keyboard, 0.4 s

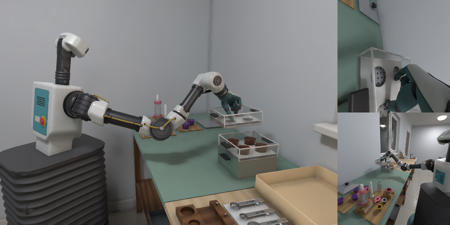R 311 322 1145, 36 90 -25, 58 0 82, 32, tips 15 14 124, 16 78 125, 6 45 63, -10 43 56, -22 42 51. Base. Camera 521, 0 25 97, 100 1 0

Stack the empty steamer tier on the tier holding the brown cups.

> d17 r13 s87 q4 x16
